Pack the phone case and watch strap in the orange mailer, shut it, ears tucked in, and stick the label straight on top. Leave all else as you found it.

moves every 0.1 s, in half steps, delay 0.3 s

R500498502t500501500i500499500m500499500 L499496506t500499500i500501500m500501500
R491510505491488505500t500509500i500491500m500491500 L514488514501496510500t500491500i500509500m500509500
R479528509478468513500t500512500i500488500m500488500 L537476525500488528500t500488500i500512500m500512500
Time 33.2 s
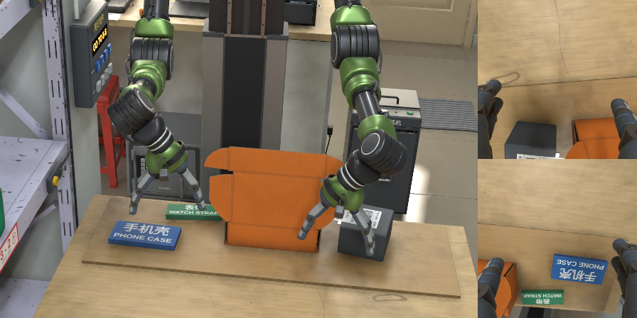C529 R474732615500600497401500489126t500425646i512574647m488574647e457683701 L566743603499600497403500526126t500575645i512426647m488426647e575663683

R463544517463444523500t500511499i500489499m500489499 L570456536498478546500t500489500i500511500m500511500
R450550523451422534500t500510499i500491499m500491499 L595436543490470557500t500489500i500511500m500511500
R441542530448406543500t500507501i500495501m500495501 L612420550480464560500t500489500i500511500m500511500
R437530536451398550500t500503500i500497500m500497500 L617410560470462556500t500489500i500511500m500511500
R439514544456392555500t500508501i500493501m500493501 L613408574461464547500t500489500i500511500m500511500
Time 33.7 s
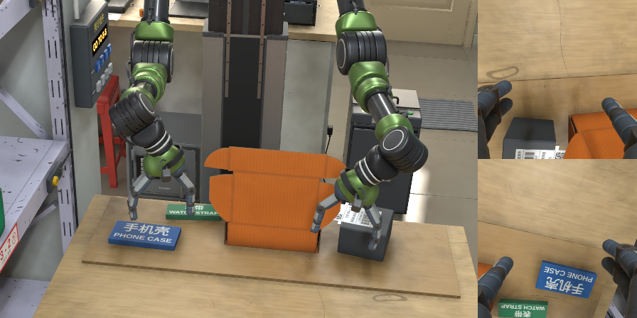C529 R470737615494599484405490471105t500438646i512560647m488560647e457686705 L572739606484599496403485519107t500562646i512439647m488439647e581668687

R445502551464388556500t500516500i500487500m500487500 L601408589454466540500t500489500i500511500m500511500
R451492560474386557500t500503500i500498500m500498500 L582414606446470529500t500489500i500511500m500511500
R460486569482386558500t500494499i500505499m500505499 L562422626439472518500t500489500i500511500m500511500
R471482579492386559500t500490499 L533440642429478500500t500489500i500512500m500512500
R482480586500384561500 L501460654422486483500t500488500i500512500m500512500
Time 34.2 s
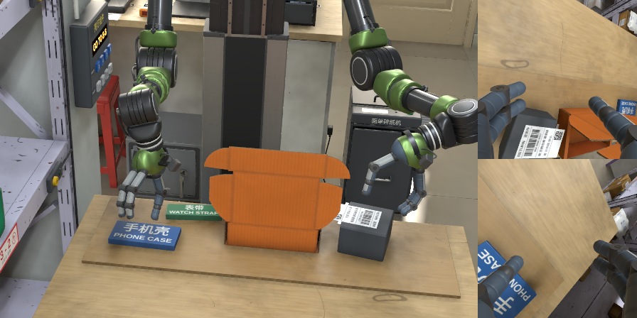C529 R458742622489583446456447427079t500452646i512549647m488549647e457698724 L594721618456583467411454503073t500545646i512456647m488456647e594686710

R493482594508384558500 L467484653420496465500t500488500i500512500m500512500
R501484597516384557500 L440508643422508451500t500492498i500506499m500506499
R508490600523384554500 L425526623433516444500t500496500i500504500m500504500
R515494599529384552500 L424534601447522448500t500493498i500505499m500505499
R519498595533384551500 L440528569465520461500t500486496i500511497m500511497
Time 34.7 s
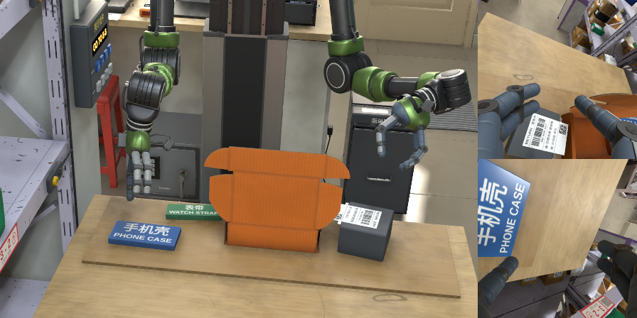C529 R454738638504579439542443429095t500443645i512556646m488556646e458704742 L598712645466558426408465515038t500528646i512473647m488473647e582704745

R524500592536384549500 L464516540481514477500t500497499i500503499m500503499
R529502587538384546500 Lt500505502i500498501m500498501
R530506579540384546500 Li500495502m500495502
R533508569540384544500
R535512557540384544500
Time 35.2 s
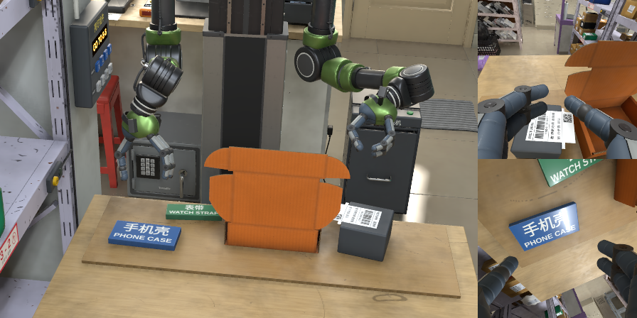C529 R458737657513593466596479481095t500443645i512556646m488556646e458707754 L586717661471542414405499532021t500518643i512480645m488480645e564707767

R538514546539382542500
R542516534535382541500
R549520523533382541500
R559524512529380538500
R564524505525388536500
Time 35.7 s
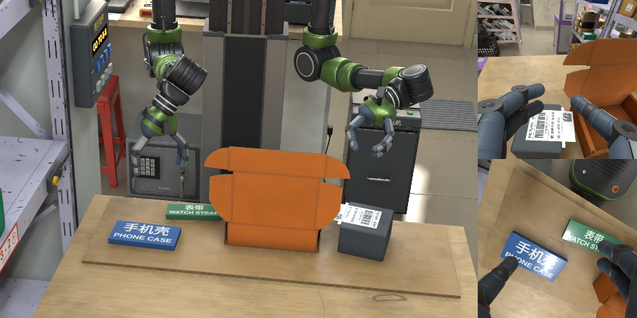C529 R465740670497600499583503556095t500443645i512556646m488556646e458707761 L586717661471542414405500532031t500525646i512476647m488476647e564707768

R565524499518400529500
R551518497513426520500
R531510498507456511500
hold
hold
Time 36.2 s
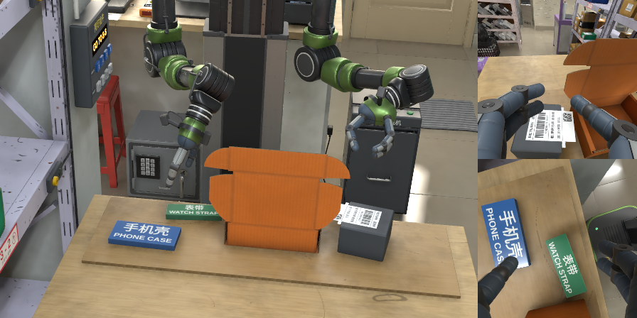C529 R476744672469595504519502598095t500443645i512556646m488556646e458707763 L586717661471542414405500532031t500525646i512476647m488476647e564707768

hold
hold
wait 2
R497500504
L497498504
R497498504
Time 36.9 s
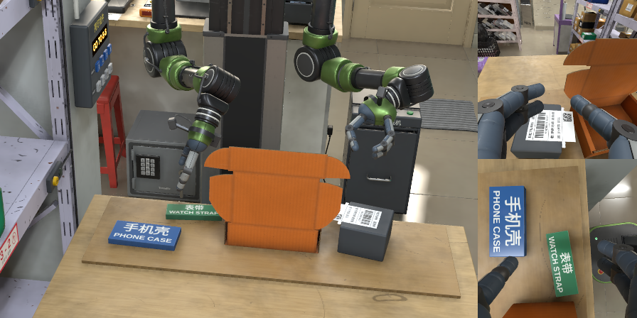C529 R479745672466594502505500600095t500443645i512556646m488556646e458707763 L586717661471542414405500532031t500525646i512476647m488476647e564707768

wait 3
B499501499
B493509495
B484521489
B476532483
B472536480
B474533482
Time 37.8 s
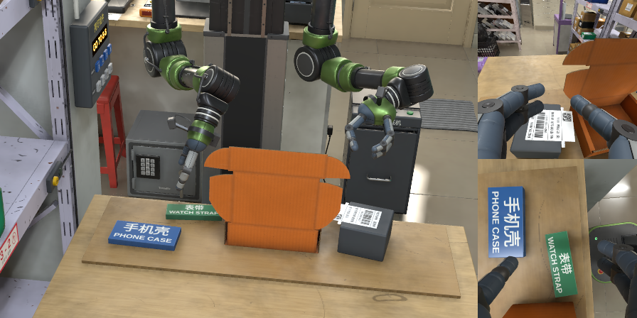C529 R479746673466594502506500600095t500443645i512556646m488556646e459707765 L586717661470543415406500533031t500525646i512476647m488476647e565707769

B482523488
hold
hold
hold
L492500495
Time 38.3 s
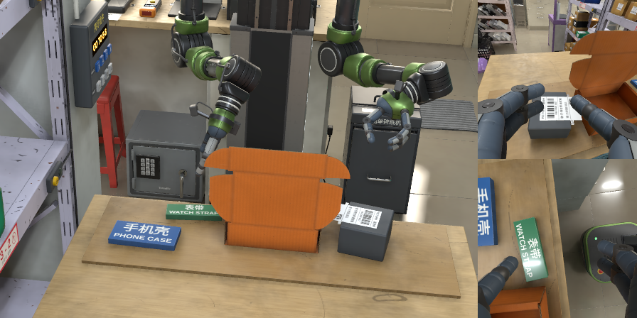C529 R491744689465594504512501599095t500443645i512556646m488556646e475707780 L598717671465542416408499539031t500525646i512476647m488476647e580707778

hold
hold
hold
hold
hold
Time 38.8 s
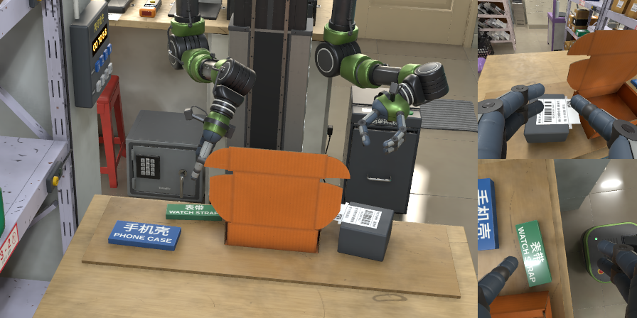C529 R488746686467594505512500599095t500443645i512556646m488556646e475707780 L594717668465543417408500539031t500525646i512476647m488476647e580707777

hold
hold
hold
hold
R498498500 L502500504
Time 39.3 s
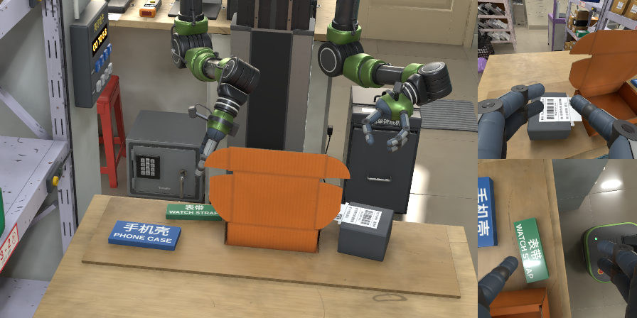C529 R489745687466594504512500599095t500443645i512556646m488556646e475707780 L596717669465542417408500539031t500525646i512476647m488476647e581707778

R485504479 L500514500500498500500
R467508456500500498500 L498528498
R443514428498504496500 L500540496
R424516409496508494500 L504542498500502500500
R413520392494510494500 L506532500
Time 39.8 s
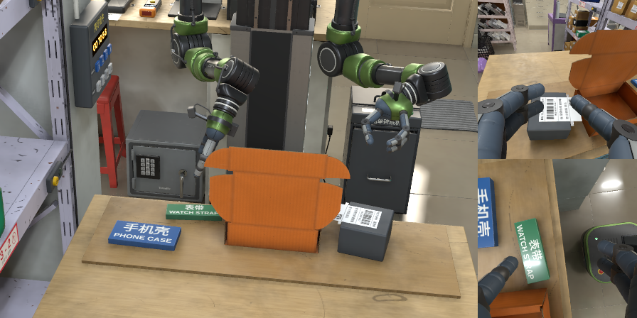C529 R489745687466594504512500599095t500443645i512556646m488556646e475707780 L596717669465542416408500538031t500525646i512476647m488476647e580707778

R414520384494508496500
R424522374496504500500
R441520372498498502500
R462518379502492506500
R481512398501488508500
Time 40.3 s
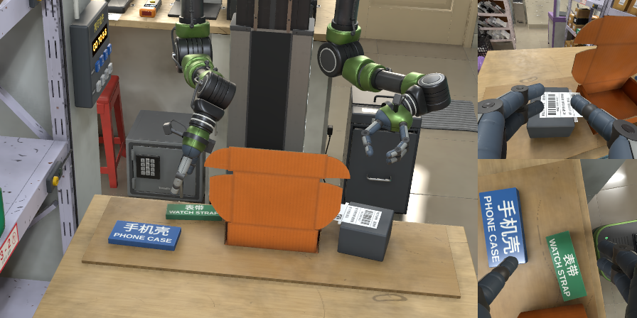C529 R475749668470595505517501599095t500443645i512556646m488556646e477706767 L596724669465542417408500539031t500525646i512476647m488476647e581707777

R495506433502490506500
R498500466
hold
hold
hold
